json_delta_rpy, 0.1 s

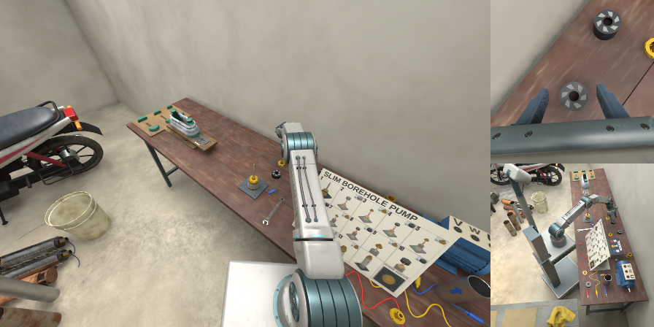R 757 -105 67, 6 -51 -86, -99 -11 0, 70. Base. Camera 3 155 794, 68 4 -73, 6 -100 0

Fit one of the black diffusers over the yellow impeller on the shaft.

{"arm": {"position": {"x": 0.0, "y": 0.1, "z": -11.9}}}
